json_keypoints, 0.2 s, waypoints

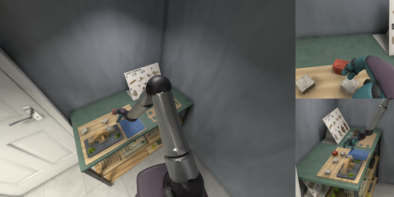R 572 307 108, 5 57 -82, 100 -3 4, 71, tips 15 4 124, 24 90 125, 7 90 126, -10 41 65, -22 39 59. Camera 23 142 840, 70 -11 -71, -15 -99 0
{"arm": {"points": [565.6, 238.3, 206.3, 526.3, 308.6, 106.4, 617.1, 305.8, 110.1], "thumb": [15.2, 4.0, 124.4], "index": [24.2, 89.7, 125.2], "middle": [7.0, 90.1, 125.8], "ring": [-9.9, 40.8, 65.0], "little": [-21.7, 39.1, 59.4]}}

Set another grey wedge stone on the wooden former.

{"arm": {"points": [578.6, 217.3, 192.8, 552.4, 301.5, 99.6, 641.7, 283.4, 102.6], "thumb": [15.2, 3.4, 124.4], "index": [24.2, 89.9, 125.2], "middle": [6.9, 90.8, 125.6], "ring": [-9.9, 40.3, 65.8], "little": [-21.5, 38.7, 58.9]}}
